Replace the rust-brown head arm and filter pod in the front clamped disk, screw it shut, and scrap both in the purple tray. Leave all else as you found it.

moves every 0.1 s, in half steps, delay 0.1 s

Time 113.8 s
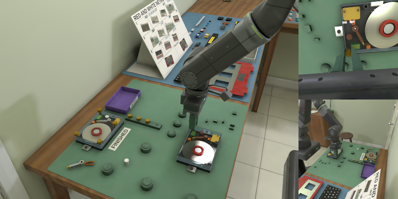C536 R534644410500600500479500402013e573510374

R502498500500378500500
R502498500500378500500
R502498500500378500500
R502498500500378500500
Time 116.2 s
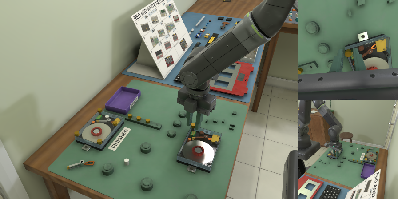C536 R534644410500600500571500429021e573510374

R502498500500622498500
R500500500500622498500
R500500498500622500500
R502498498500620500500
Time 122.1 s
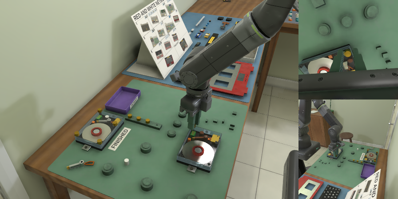C536 R534644410500600500567500574021e573510374

R500498498500616500500
R502498500500620500500
R502500500500622500500
R502500498500622500500
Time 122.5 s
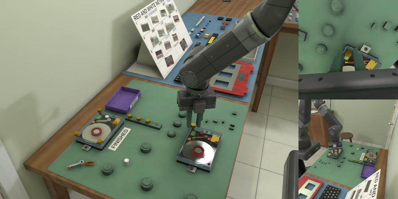C536 R534644410500600499600500500021e573510374

R502498498500622500500
R502498500500622500500
R500500500500622500500
R500500500500620500500
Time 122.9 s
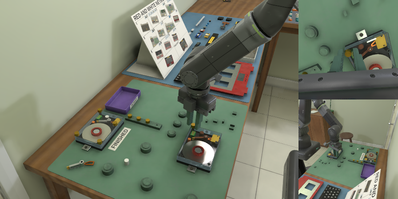C536 R534644410500600500562500422021e573510374

R502498498500620500500
R502498498500622500500
R502498498500622500500
R500500500500622500500
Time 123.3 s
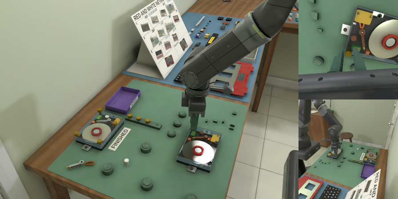C536 R534644410500600500478500402021e573510373

R502500500498620500500
R502500500498620500500
R502498500500622500500
R500498498500622500500
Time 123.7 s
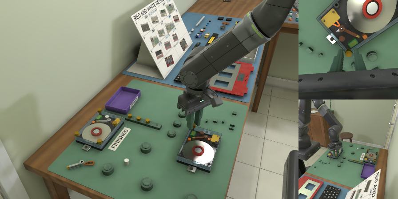C536 R534644410500600500410500455021e573510374

R500498498500622500500
R502498500500622500500
R502500500500620500500
R502500498500620500500
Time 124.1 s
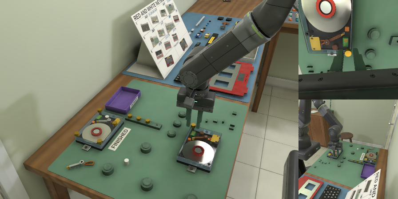C536 R534644410500600500414500552021e573510374

R502500498500622500500
R502498500500622500500
R502498500500622500500
R500498500500614500479
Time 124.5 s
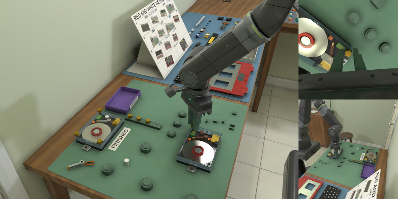C536 R534644410500600500487500599021e573510374

R502498498500576500500
R502500498500534500500
hold
hold
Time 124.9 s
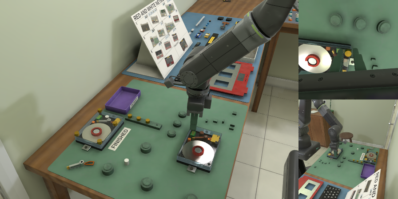C536 R534644410500600499522501598014e573510374

hold
hold
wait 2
R500498500500450500500
R500498500500400500500
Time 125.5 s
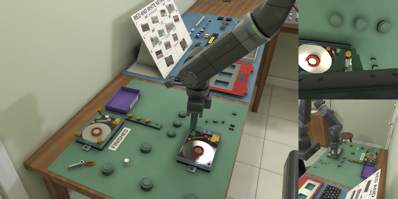C536 R534644410500600500518500598012e573510374

R500498500500380502500
R500498500500378502500
R500498500500378500500
R500498500500378500500
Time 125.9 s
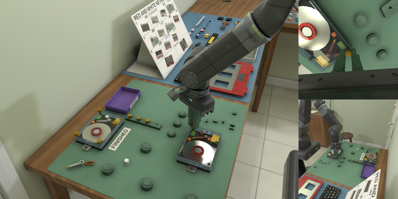C536 R534644410500600500436500577012e573510374

R502498500500378500500
R502498500500378500500
R502498500500378500500
R502498498500378500500
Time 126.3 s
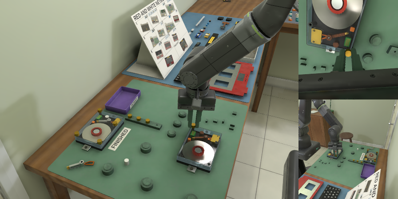C536 R534644410500600500401500487012e573510374

R502498498500378500500
R502498498500378500500
R502498500500378500500
R502498500500378500500
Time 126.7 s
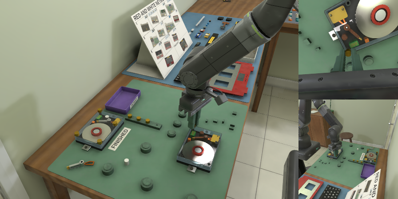C536 R533644410500600500439500421012e573510373

R502498500500378500500
R502498500500378500500
R502498500500378500500
R502498500500378500500
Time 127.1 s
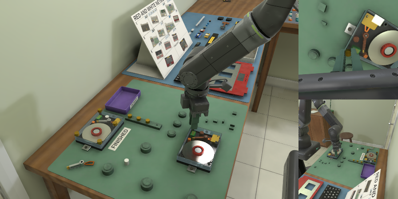C536 R533644410500600500524500403012e573510373

R502498500500378500500
R502498502500378500500
R502498502500378500500
R502498502500378500500
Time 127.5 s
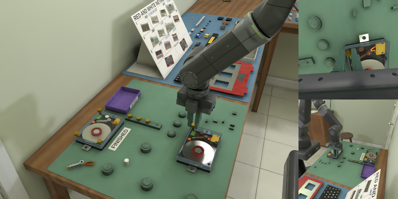C536 R534644410500600500591500458012e573510373

R502498502500378500500
R502498502500378500500
R502498500500378500500
R502498500502386502510
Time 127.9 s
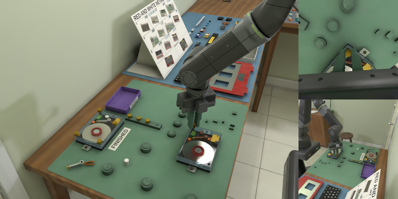C536 R534644410500600499590500544012e573510374

R502498500500426502509
R502498500500472500500
hold
hold
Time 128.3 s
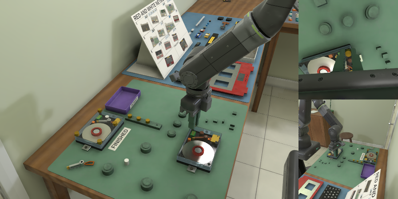C536 R534644410500600500562500579012e573510373

hold
hold
hold
R500500500500508500500
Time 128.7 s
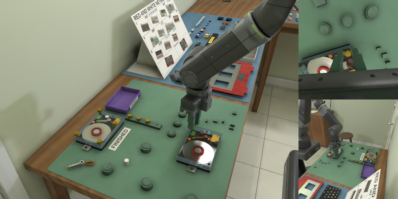C536 R534643410500600500562500578021e573510373

R500500500500550500500
R502500500500594500500
R502498498500616500500
R502498498500620500500
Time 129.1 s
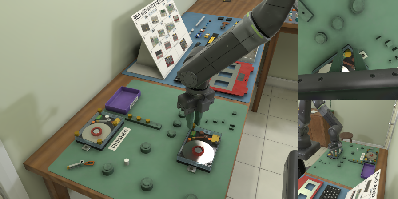C536 R534644410500600500590500543021e573510374

R502498500500622500500
R502500500500622500500
R502498500500622500500
R502498498500622500500
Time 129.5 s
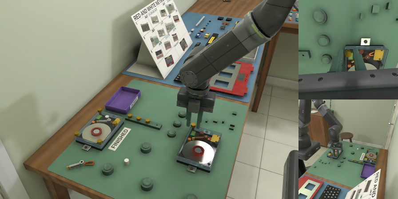C536 R534644410500600500590500456021e573510374

R502498498500622500500
R500500500500620500500
R500500500500620500500
R502500500500622500500
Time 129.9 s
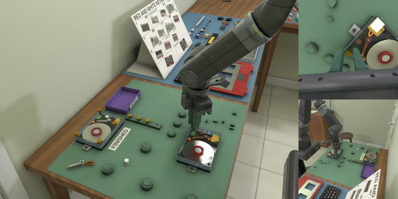C536 R534644410500600500523500403021e573510373

R502498498500622500500
R502498498500620500500
R500498498500620500500
R500500500500622500500
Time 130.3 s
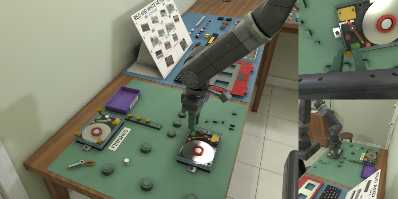C536 R534643410500600500430500428021e573510373

R502500500500622500500
R502498500500622500500
R502498498500622500500
R502498498500620502500
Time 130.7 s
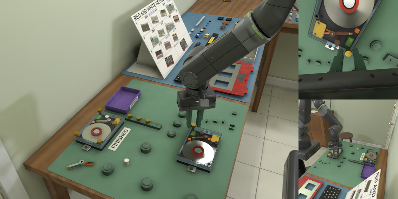C536 R534643410500600500400500499021e573510373

R502500500500620502500
R502498500500622500500
R500498500500622500500
R500500498500622500500
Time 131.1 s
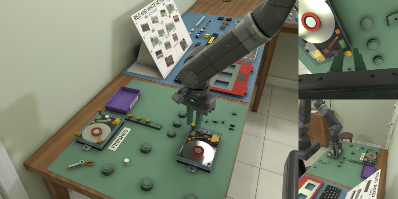C536 R534643410500600500436500577021e573510373

R502500498500620500500
R502498500500614500479
R502498500500576500500
R502500500500534502500
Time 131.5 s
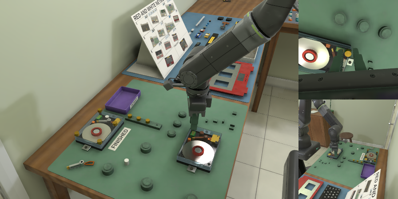C536 R534643410500600500514500599021e573510374

R502500498
R502500500500502500500
hold
hold
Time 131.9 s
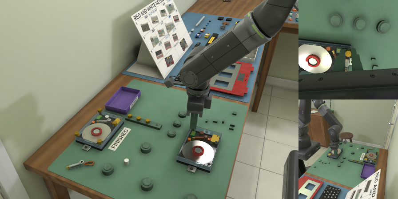C536 R534643410500600500522500597013e573510373

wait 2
R502500500500448500500
R502500500500400500500
R502500500500378500500
R502500500500378500500
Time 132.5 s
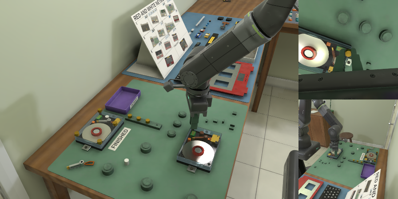C536 R534643410500600500487500599012e573510373

R502500500500378500500
R502500500500378500500
R502500500500378500500
R502500500500378500500
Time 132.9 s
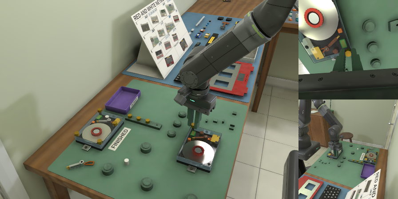C536 R534643410500600500414500552012e573510373

R502500500500378500500
R502500500500378500500
R502500500500378500500
R502500500500378500500
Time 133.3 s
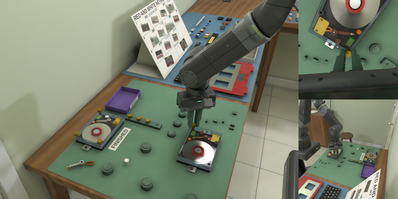C536 R534643410500600500406500465012e573510374

R502500500500378500500
R502500500500378500500
R502500500500378500500
R502500500500378502500
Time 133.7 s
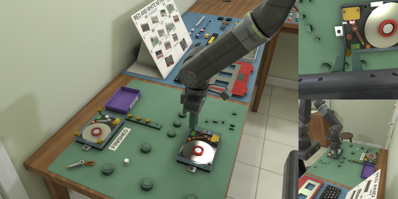C536 R534643410500600500468500405012e573510373

R502500500500378502500
R502500500500378500500
R502498500500378500500
R502498500500378500500
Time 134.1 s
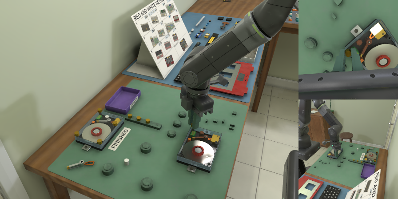C536 R534643410500600500554500416013e573510373

R502498500502378500500
R502498500502378500500
R502498500500378500500
R502498500500378500500
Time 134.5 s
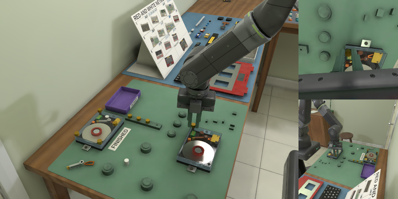C536 R534643410500600500599500490013e573510373

R502498500500378500500
R502498500500386500510
R502500500500426500508
hold
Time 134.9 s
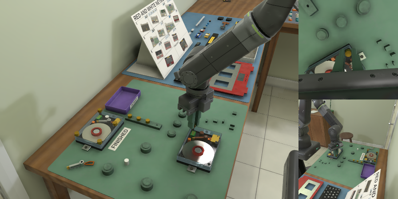C536 R534643410500600500572500570013e573510373

hold
hold
hold
R502498500500508502500
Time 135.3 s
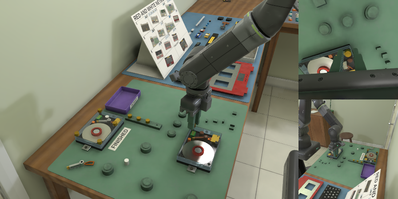C536 R534644410500600500562500578021e573510374

R502498500500550502500
R502498498500594500500
R500498498500616500500
R500498500500622500500
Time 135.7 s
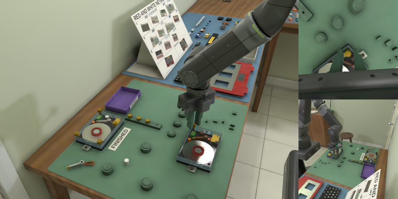C536 R534643410500600500595500532021e573509373

R502500500500624500500
R502500500500622500500
R502498498500622500500
R500498498500622500500
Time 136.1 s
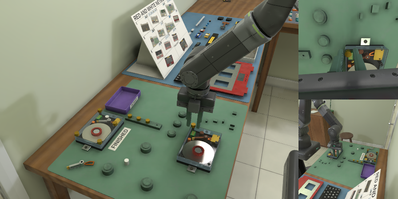C536 R534643410500600500590500456021e573509373

R500500498500622500500
R502500500500622500500
R502498500500622500500
R502498500498622500500
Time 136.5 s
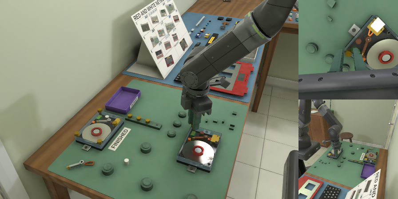C536 R534643410500600500510500400021e573509373

R500498498498622500500
R502500500500614500479
R502500500500572500500
R502500498500528500500
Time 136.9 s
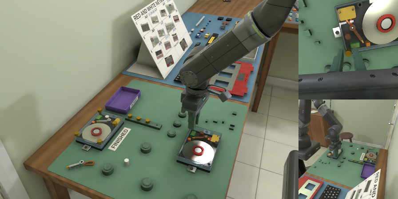C536 R534643410500600500442500419021e573510373

hold
R502498500500492500500
R502498500500450500500
R502496500500404500500
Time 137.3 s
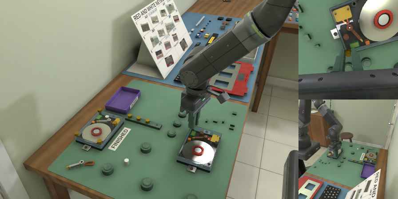C536 R534643410500600500442500418013e573510373

R502496500500382500500
R502496500502378500500
R502496500502378500500
R502494500500378500500
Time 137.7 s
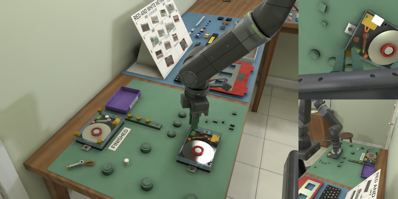C536 R534643410500600500523500403013e573510373

R502494500500378500500
R502494500500378502500
R502492500500378502500
R502492500500378500500
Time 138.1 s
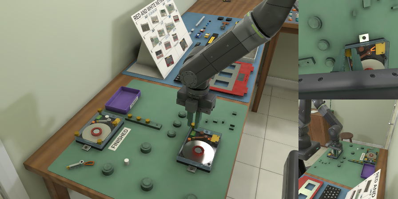C536 R534643410500600499595500468013e573509373

R502492500502376500500
R502492500502376502500
R502496500500378500500
R502498500500388500500
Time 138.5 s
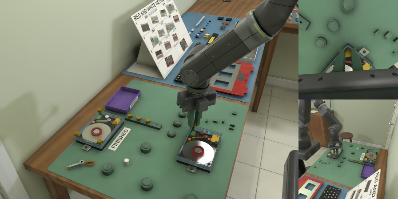C536 R534642410500600500589500545013e574509373

R502498500500428500500
R502498498500472500500
hold
hold
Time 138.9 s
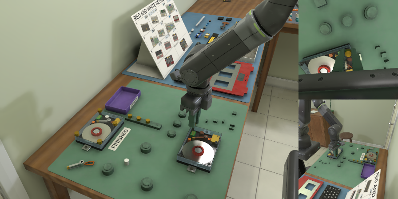C536 R534642410500600500562500578013e574509373

R502496500
R502490500
R500484500
R500480500500506500500
R494480500500534500500
